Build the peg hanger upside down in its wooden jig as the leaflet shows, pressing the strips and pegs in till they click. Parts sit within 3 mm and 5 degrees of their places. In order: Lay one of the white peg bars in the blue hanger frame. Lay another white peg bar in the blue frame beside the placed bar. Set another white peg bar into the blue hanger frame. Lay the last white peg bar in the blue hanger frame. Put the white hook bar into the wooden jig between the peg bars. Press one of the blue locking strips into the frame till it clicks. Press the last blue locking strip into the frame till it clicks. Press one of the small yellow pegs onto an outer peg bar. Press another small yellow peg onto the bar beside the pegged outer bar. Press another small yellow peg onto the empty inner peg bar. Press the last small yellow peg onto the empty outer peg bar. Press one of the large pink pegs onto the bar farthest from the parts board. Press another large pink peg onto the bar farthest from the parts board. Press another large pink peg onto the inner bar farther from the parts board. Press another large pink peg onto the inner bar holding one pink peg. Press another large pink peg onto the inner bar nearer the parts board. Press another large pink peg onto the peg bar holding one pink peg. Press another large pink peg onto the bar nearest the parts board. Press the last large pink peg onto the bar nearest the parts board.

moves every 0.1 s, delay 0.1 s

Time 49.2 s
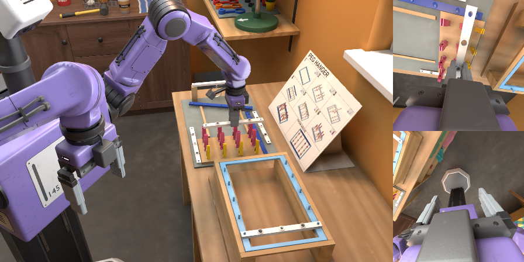C537 R452628371500600500450500413094e384590325 L528698516500600500515500401015e479586478

L517492428
L517492428
L517492428
L517492428e491506461
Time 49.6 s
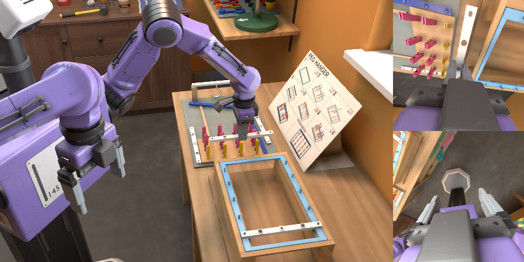C537 R452628371500600500450500413094e384590325 L533696494500600500515500401015e476585465

L518491427
L518491427
L518492427
L517492428
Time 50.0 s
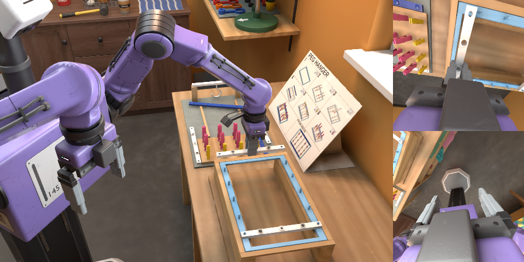C537 R452628371500600500450500413094e384590325 L538693471500600501515501401015e473587453

L517493428e499510481
L517495428e503511485
L517497428e508512490
L517502431e511516489
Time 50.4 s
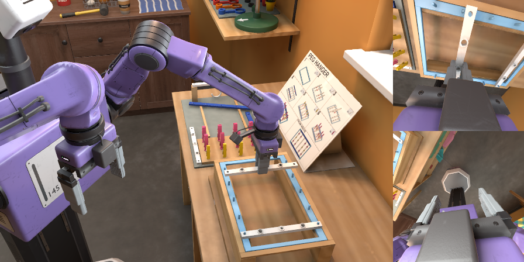C537 R452628371500600500450500413094e384590325 L543691445500600501515501401015e472592445

L516508436e514519490
L512515449e516519493
L509521462
L505521478
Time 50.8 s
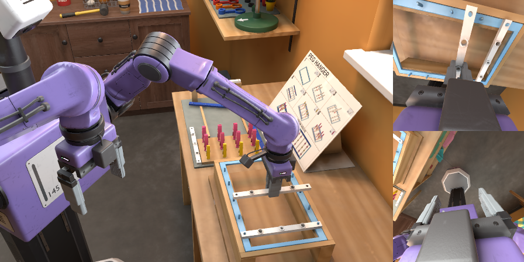C537 R452628371500600500450500413094e384590325 L547693427500600501515501401015e476596442

L503517489
L501511496
hold
L500502500
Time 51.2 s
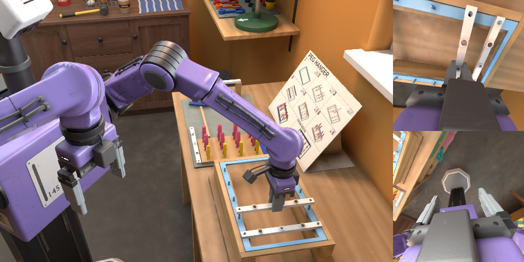C537 R452628371500600500450500413094e384590325 L548698422500600500515500401015e479600441

hold
hold
L500501500
L500503500
L500507500
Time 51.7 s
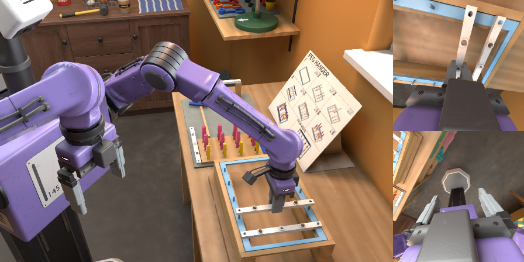C537 R452628371500600500450500413094e384590325 L549699422500600500515500401015e479601441

L500510500
L500512500
L500513500
L500511500
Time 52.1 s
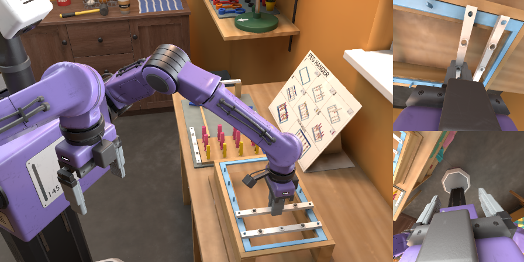C537 R452628371500600500450500413094e384590325 L549702422500600500515500401015e480602440

L500508500
L500505500
hold
hold
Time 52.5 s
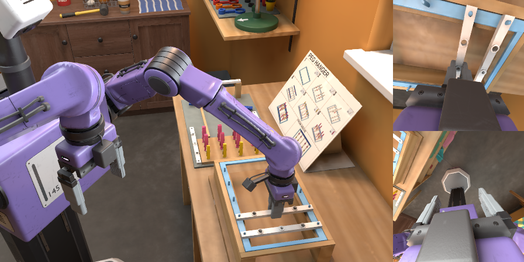C537 R452628371500600500450500413094e384590325 L549705422500600500515500401015e481603440

hold
hold
L500501500500500500515
hold
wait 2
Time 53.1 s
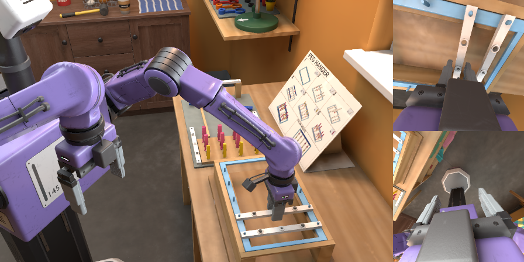C537 R452628371500600500450500413094e384590325 L549705422500600500515500401030e481603440

L500496500
L500490501
L497482506
L491475517
L483472531500498500500
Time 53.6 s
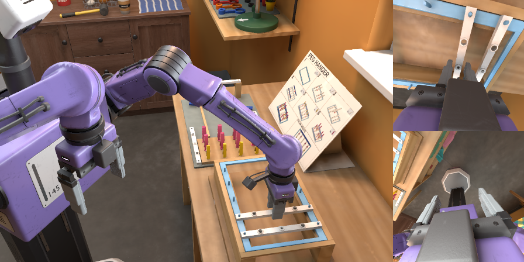C537 R452628371500600500450500413094e384590325 L548703422500600500515500401030e480602440

L475476546500496500500
L469482557500491501500
L466489563500486501500
L465493566500480501500
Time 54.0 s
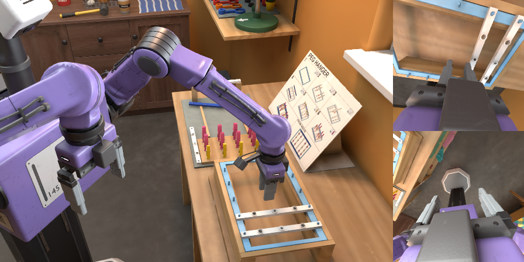C537 R452628371500600500450500413094e384590325 L542695434501600500519500402030e474592446

L465495566500477501500e478478516
L464496566501475501500e479481515
L464496566501474500500e481483515
L464496566501474500500e483485517
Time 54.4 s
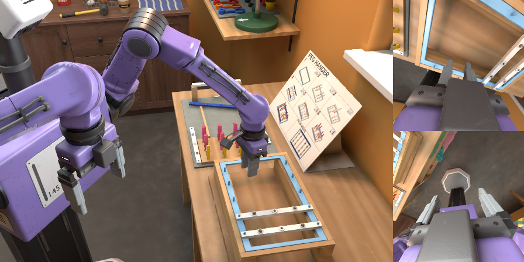C537 R452628371500600500450500413094e384590325 L532693455500600499540499408030e467584452

L464496566500474500500e485486517
L464496566500474501500
L464496566500473501500
L464496566501473501500
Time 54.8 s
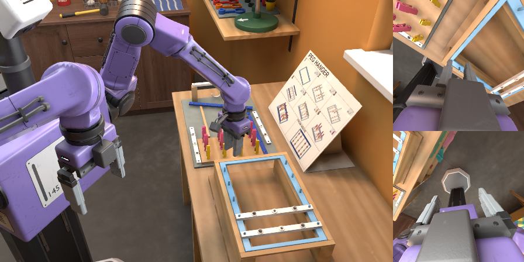C537 R452628371500600500450500413094e384590325 L521692476500600499564499423030e462579458

L464496566501473500500
L464496566501474500500e499497513
L465496566501474500500e505501508
L465496566501474501500e513505504
